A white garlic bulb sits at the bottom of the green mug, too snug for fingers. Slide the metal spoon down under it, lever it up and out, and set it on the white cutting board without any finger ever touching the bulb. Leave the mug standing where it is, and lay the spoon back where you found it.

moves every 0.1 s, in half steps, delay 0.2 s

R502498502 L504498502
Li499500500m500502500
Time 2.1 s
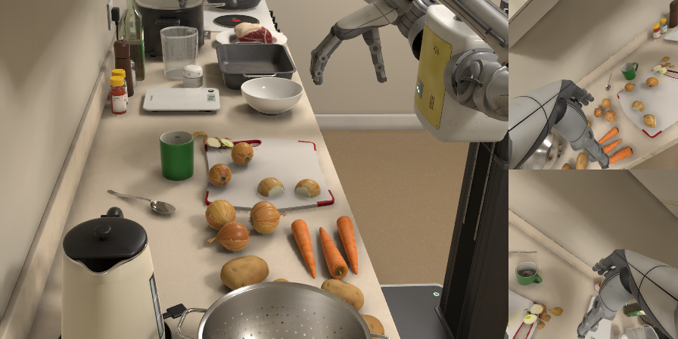C527 R475600661500600500400500493104t509490633i525612635m507613635r489613631e536579737 L548608557500600500600500507103t509510633i525388635m506387635r489387631e631599509

Li497500500m499521498r499511501
Li494500500m499547484r499545493
Li493500500m500558458r500563468
Lm501542454r501554444
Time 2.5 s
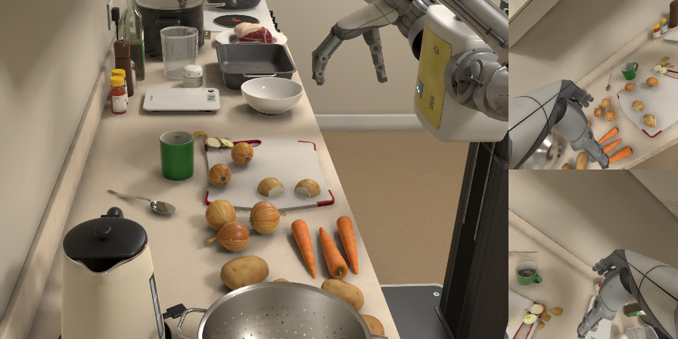C527 R475600661500600500400500493104t509490633i525612635m507613635r489613631e536579737 L548608557500600500600500507103t509510633i524387635m506393635r488389632e631599509

Li497500500m501518467r502525450
hold
Lm500501493r500500492
Lm500500495r500500497
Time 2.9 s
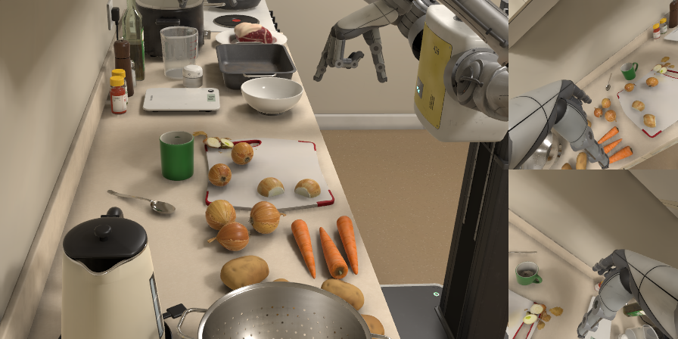C527 R475600661500600500400500493104t509490633i525612635m507613635r489613631e536579737 L548608557500600500600500507073t509510633i517388634m506453586r489457576e631599509

L500498502
L494500496504496500500
L484504488510492502500
L470510478516486502500e486530490
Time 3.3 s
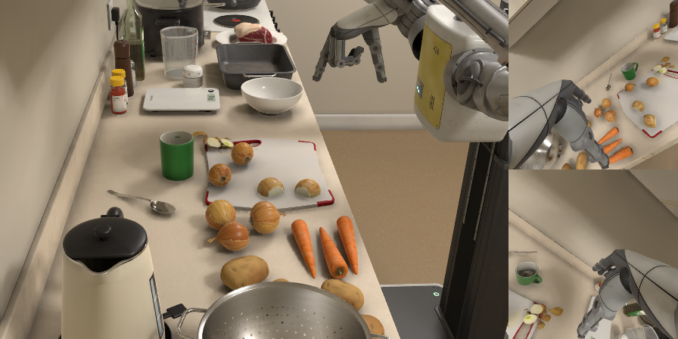C527 R475600661500600500400500493104t509490633i525612635m507613635r489613631e536579737 L548608557500600500600500507073t509510633i516388634m506453581r489457572e631598509

L454518467522480502500e474538490
L440526463528476502500e466546490
L427538461532474500500e456552491
L412550463534470498500e444560493
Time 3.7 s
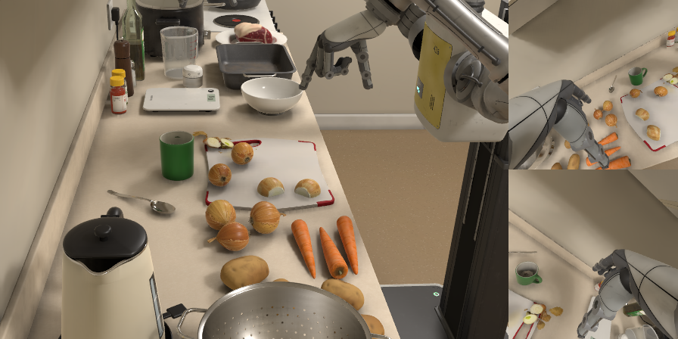C527 R475600661500600500400500493104t509490633i525612635m507613635r489613631e536579737 L541610552499599512599499517073t509510633i516388634m506453581r489457572e628604508

L396564471534468494500e426564499
L382578482534468492500e412564507
Re498504496 L372590500530468490500e398560517
L366598520526468486500e388552527
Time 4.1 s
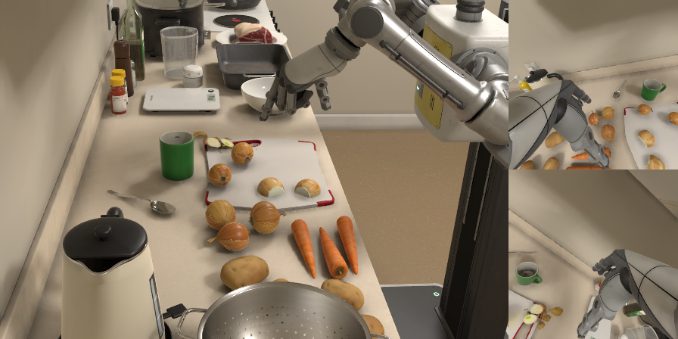C527 R475600661500600500400500493104t509490633i525612635m507613635r489613631e536579737 L522620545496593536593490536073t509510633i516388634m506453581r489457572e616616507

R504498504 L361604542518470484500e379540540
L363604562510472484500e373528554
L371600578502472486500e375512564
L379590584492474488500e377498576
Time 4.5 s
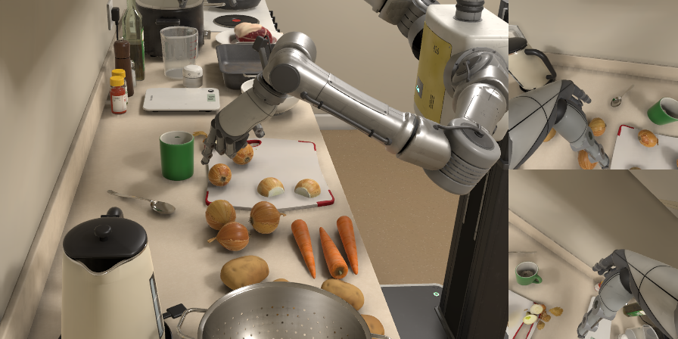C527 R475600661500600500400500493104t509490633i525612635m507613635r489613631e536579737 L493641548496585553581471552073t509510633i516388634m506453581r489457572e593627512

L391576585484478492500e385482583
L403558583478480496500e393472589
Re498502494 L413540573474480502500e405466593
L421522561472482506500e421458593
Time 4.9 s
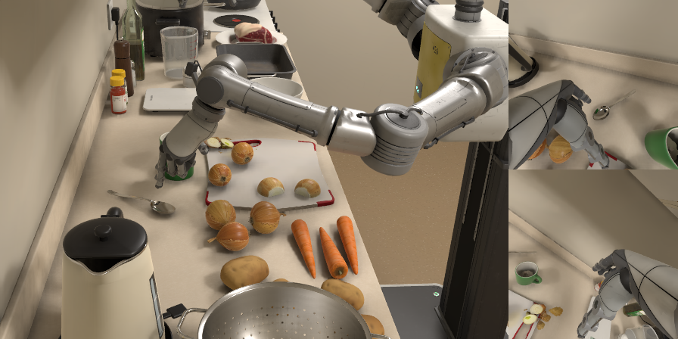C527 R475600661500600500400500493104t509490633i525612635m507613635r489613631e536579737 L466662565497586550567464565073t509510633i516388634m506453581r489457572e567626528

L433506547470484510500e433456589
L442490537470488512500e447460583
L452480529474490514500e457466573
L464478522478490514500e465468564
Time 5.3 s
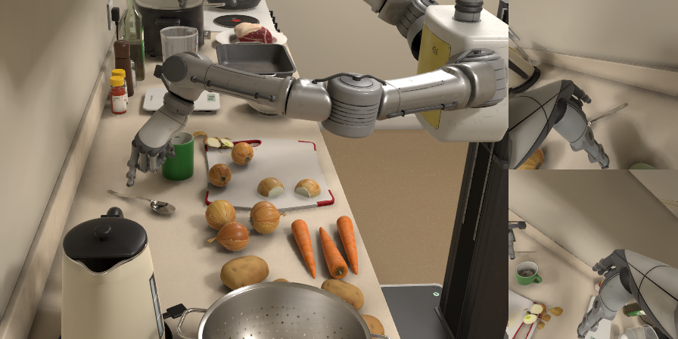C527 R475600661500600500400500493104t509490633i525612635m507613635r489613631e536578737 L447668578489595529557482580073t509510633i516388634m506453581r489457572e550618546

L474478514484494510500
L484482508490496508500
L494490504494498504500
hold
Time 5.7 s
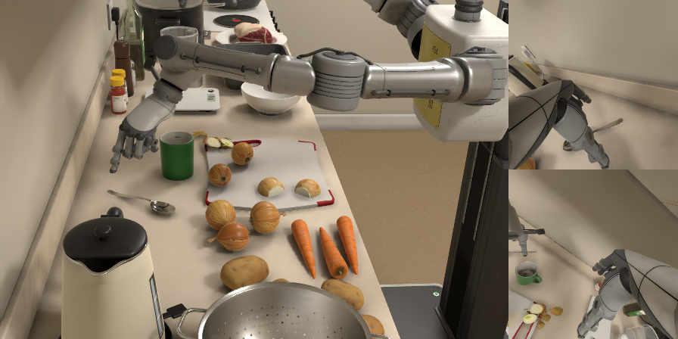C527 R475600661500600500400500493104t509490633i525612635m507613635r489613631e536578737 L439665581481597515554498584073t509510633i516388634m506453581r489457572e543610558

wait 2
L502498502
Lt500498501i500503501
R506498506 L498502502t501494501i500508501
R510498512 L492510502t501491501i500511501
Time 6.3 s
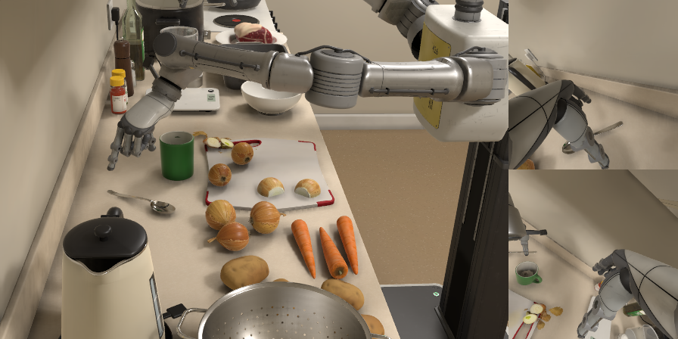C527 R475600661500600500400500493104t509490633i525612635m507613635r489613631e536578737 L438664581479597513553500585073t509510633i516388634m506453581r489457572e543610560

R516498522 L486524502t502490500i500511500
R524500532 L482538502500500502500t501493500i500510499
R529498542 L482546502i500510496
R535498548 L488552500t501498499i500510493
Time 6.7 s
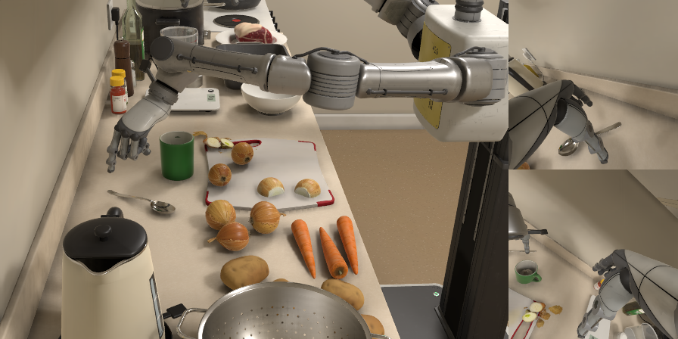C527 R477600663500600500400500493104t509490633i525612635m507613635r489613631e537578740 L436667581480597513553499585059t510502635i516399635m506453581r489457572e541612562

R537496552 L494546500t501494499i500510490
R537498554 L500536502t502491496i500510492
R537498554 L502524500t502490492i500510495
R537498552 L504514500t503490490i501510499
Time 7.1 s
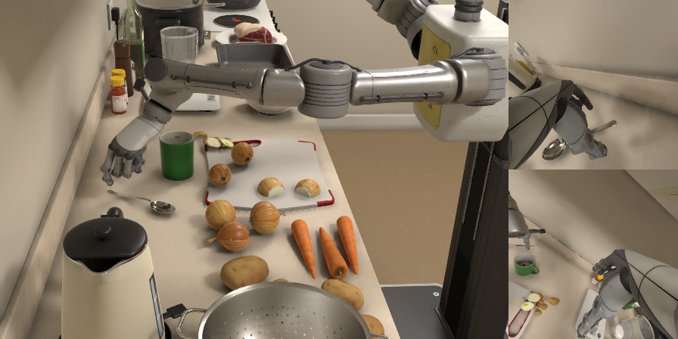C527 R483600673500600500400500493104t509490633i525612635m507613635r489613631e541579751 L432678581479597513553500585046t511496634i516414628m506453581r489457572e539618565

R537498552 Lt503490492i501505500
R539498553 Lt502490495i501505500
R535498548 Lt501491498
R531498542
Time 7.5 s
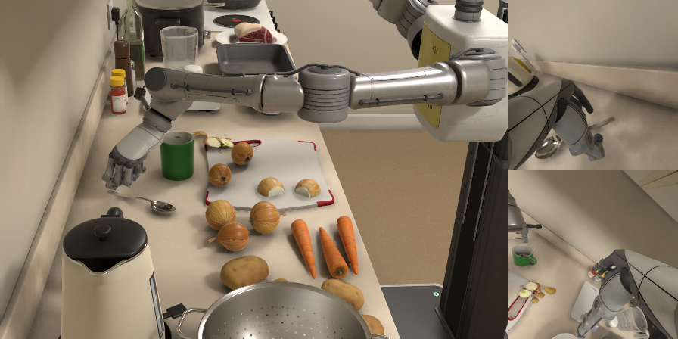C527 R490600683500600500400500493104t509490633i525612635m507613635r489613631e546580763 L432682581479597513553500585029t514484625i517424624m506453581r489457572e539620566

R524498532 L502498500t501495500
R516498522 Lt499502500i500504499m500500499
R510498512 Lt500495499i501510497m500500497r500500497
Lt500498500i499500500m501500500r501500500
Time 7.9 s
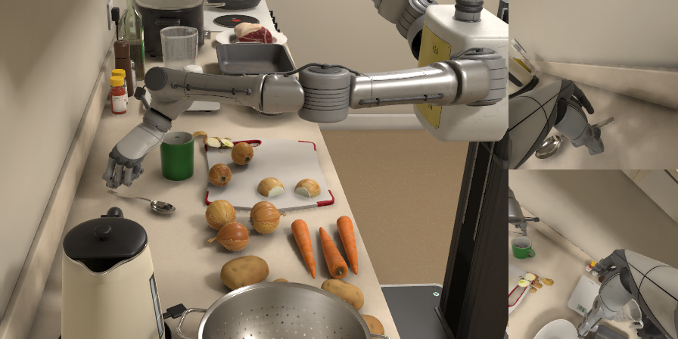C527 R497600694500600500400500493104t509490633i525612635m507613635r489613631e551581772 L432682581479597513553500585017t516474622i518428624m506453581r489457572e539620566

Lt500495499i500501499m500500501
Lt500499501i499495502
hold
Lr499500500
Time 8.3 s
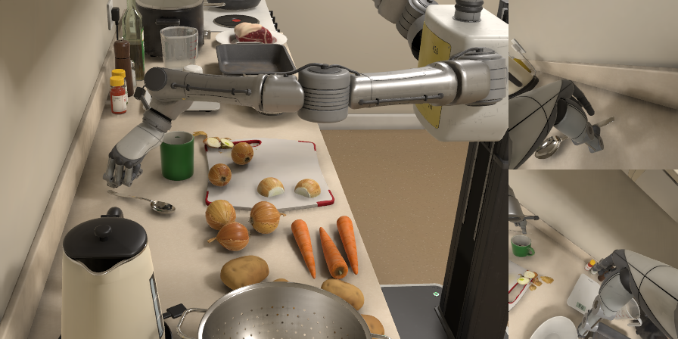C527 R498600695500600500400500493104t509490633i525612635m507613635r489613631e552581773 L432682581479597513553500585012t516471622i518432623m507453579r489457570e539620566

R504498498 Li500499500
R506496498 L506496500
hold
R504498500
hold
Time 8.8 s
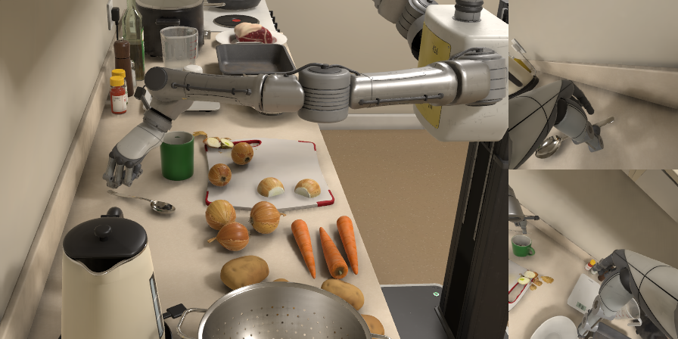C527 R498600695500600500400500493104t509490633i525612635m507613635r489613631e552581773 L432682581479597513553500585013t516470623i518428624m506453580r489457571e539620565

hold
L504504498
L502514498
L502522496
L502526496
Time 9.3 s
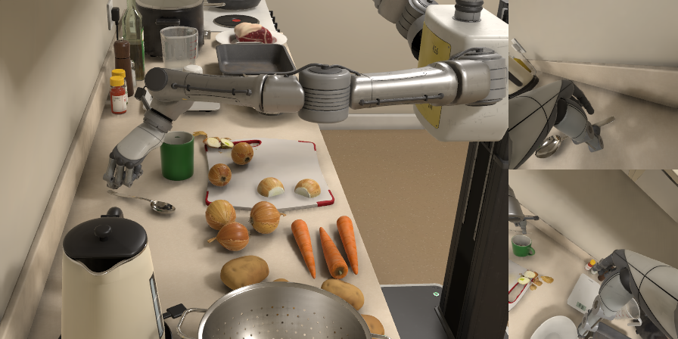C527 R498600695500600500400500493104t509490633i525612635m507613635r489613631e553581773 L433682581479597513553500585013t516470623i518428624m506453580r489457571e539620565

L502522498
L502516500
L504510500
L504508500
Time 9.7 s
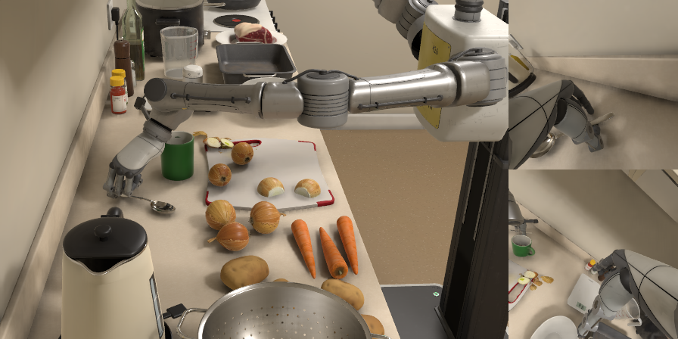C527 R498600695500600500400500493104t509490633i525612635m507613635r489613631e553581773 L432688580479597513553500585013t516470623i518428624m506453580r489457571e539623566

hold
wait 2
L504500498t501496500i500504500
Lt501495500i500505500
Lt501495500
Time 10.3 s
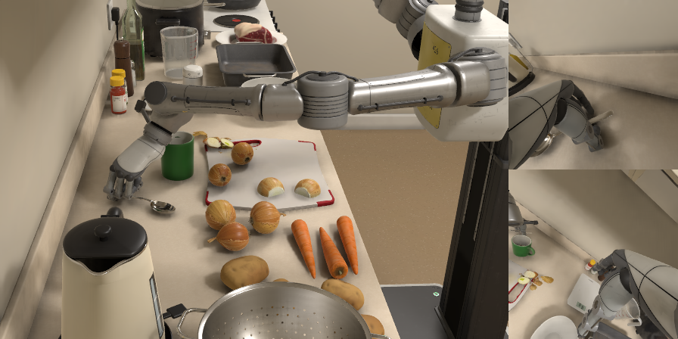C527 R498600695500600500400500493104t509490633i525612635m507613635r489613631e553581773 L432689580479597513553500585013t516470622i518428624m506453580r489457571e539624566

Lt501495500i501505500
Lt501495500i501505500
Lt501495500i501505500
Lt501495500i500505500
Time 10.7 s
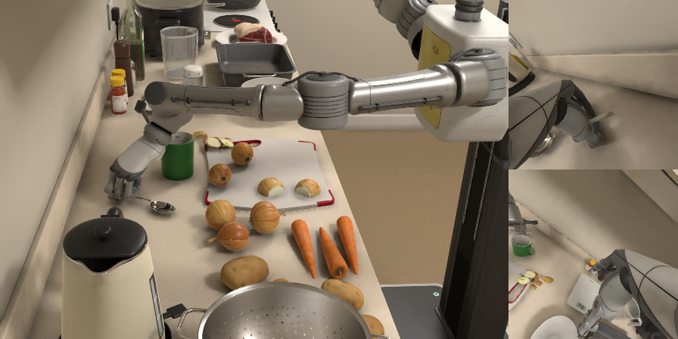C527 R498600695500600500400500493104t509490633i525612635m507613635r489613631e552581773 L432689580479597513553500585006t517465622i518433624m506453580r489457571e539624566

L502498500t501495500i500505500
Lt500499500i499500500
Lt500497498i500503498m500500499r500500499
Lt500496498i501504497m500500496r500500497
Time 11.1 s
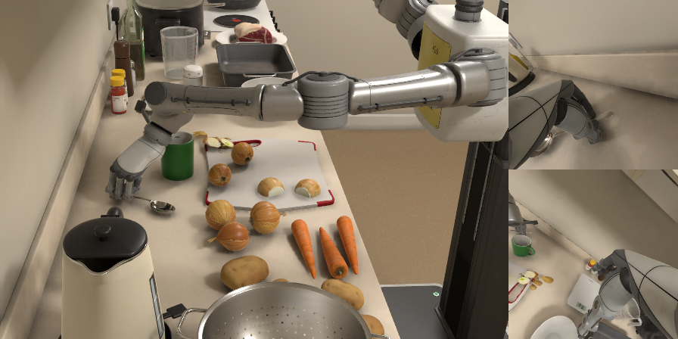C527 R498600695500600500400500493104t509490633i525612635m507613635r489613631e552581773 L432689580479597513553500585000t518460623i519437624m506453580r489457571e539624566

Lt500496498
Lt500495499i501504499m500500497r500500497
Lt500496499m500500497r500500497
Lt500496499m500500497r500500497
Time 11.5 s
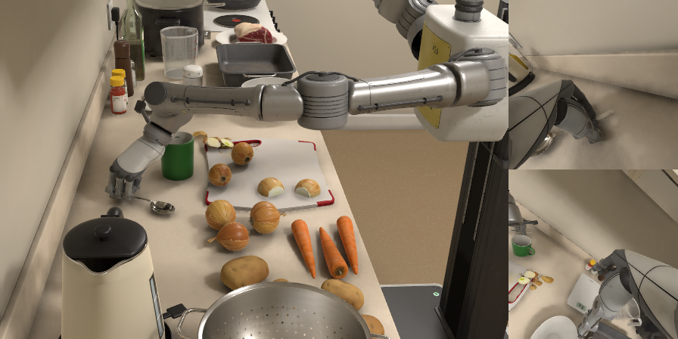C527 R498600695500600500400500493104t509490633i525612635m507613635r489613631e552581773 L432689580479597513553500585000t518459622i519439622m507453577r489457569e539624566

Lt500496499m500500497r500499497
L504500498498502498500t500496499m500500497r500499497
L508500498498502496500
L516500496496504492500t500496498m500499498r500499498
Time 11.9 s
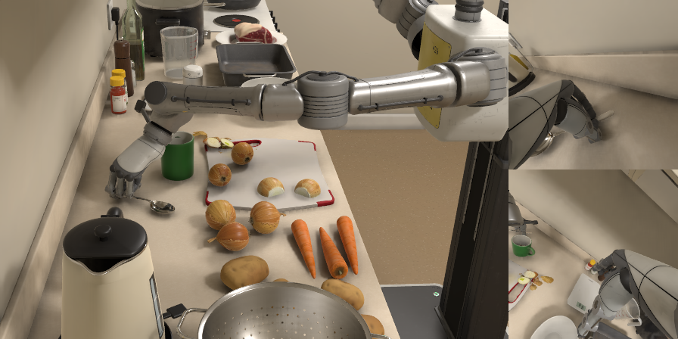C527 R498600695500600500400500493104t509490633i525612635m507613635r489613631e552581773 L432689580479597513553500585000t518459622i519439623m507453573r489456565e539624566

L522502494492506488500
L528502492488510484500
L534502492486512480500
L536502492484512478500
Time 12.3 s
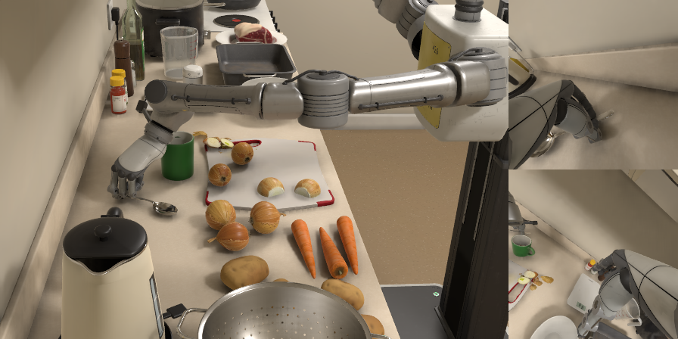C527 R498600695500600500400500493104t509490633i525612635m507613635r489613631e552581773 L434689580483598511555500583000t518458622i519438623m507453571r489455563e539623566

L536502492482512478500
L534504494482512480500
L532504494486510482500
L526504494488508484500
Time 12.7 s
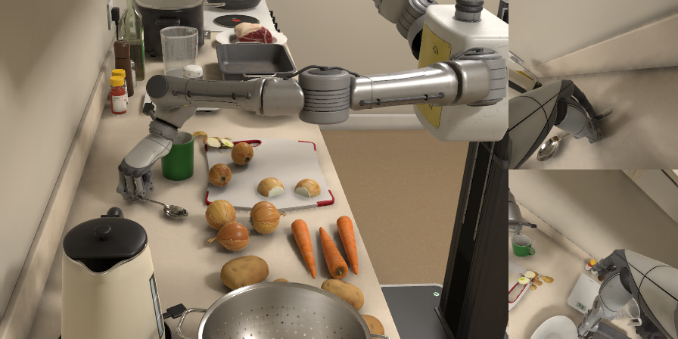C527 R498600695500600500400500493104t509490633i525612635m507613635r489613631e552581773 L442689577500600499563501578000t518458621i520439623m507452570r489455562e539621565

L520504496492506488500
L512504498494504492500
hold
hold
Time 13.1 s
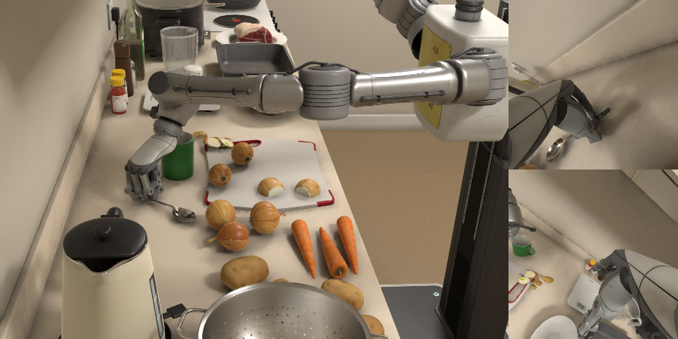C527 R498600695500600500400500493104t509490633i525612635m507613635r489613631e552581773 L447689576510599491567500574000t518459622i520439623m507452570r489455562e539620565

Lt500496499
Lt500496499m500500502r500500501
Lt500496499m500500503r500500503
Lt500496499r500501503
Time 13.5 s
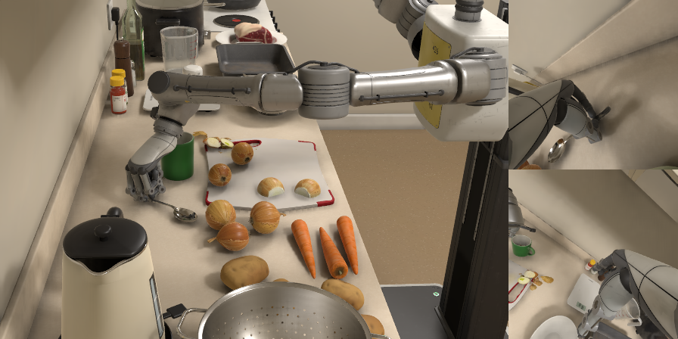C527 R498600695500600500400500493104t509490633i525612635m507613635r489613631e552581773 L448689576511599489568500573000t518459622i520439623m507452570r489455562e539619566

L504500500t500496499m500500502
L504496500
L504488498
L504482498
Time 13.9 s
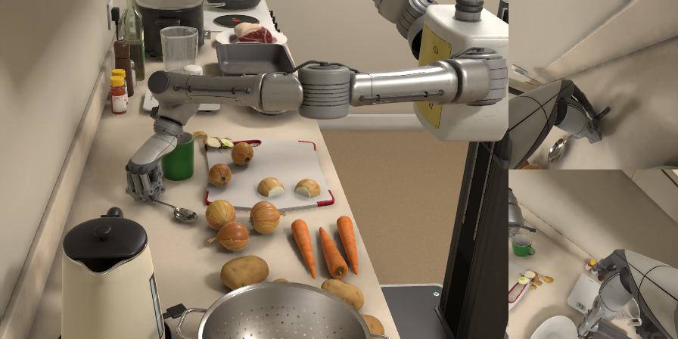C527 R498600695500600500400500493104t509490633i525612635m507613635r489613631e552581773 L448689576511599489568500573000t518459622i520439623m507452573r489456565e539619566

L504474500t500496498
L504470500t500496498
L502466500t500496498m500500499r500499499
L502468500t500496498
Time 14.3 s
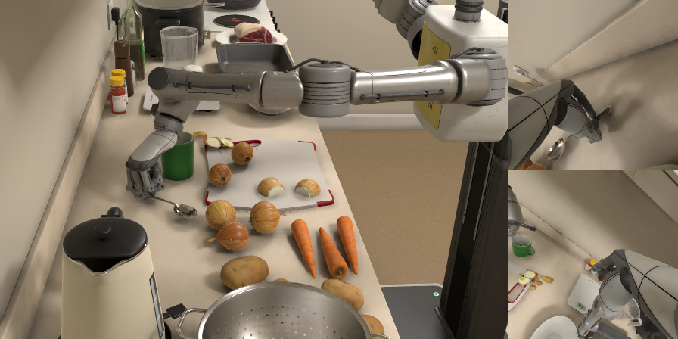C527 R498600695500600500400500493104t509490633i525612635m507613635r489613631e553581773 L448686576512599489568500573000t518458622i519439623m507452574r489456565e539618565

L502470502t500496498
L502476502
L504484500
hold
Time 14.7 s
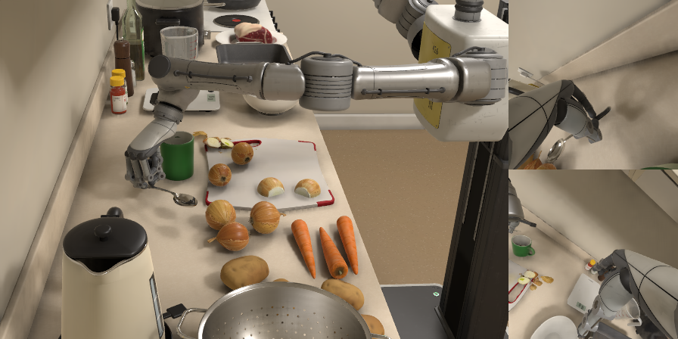C527 R498600695500600500400500493104t509490633i525612635m507613635r489613631e553581773 L448680576511599489568500573000t518458622i520439623m507452573r489455565e540614565

hold
L502498500
hold
L502492500
L504484500
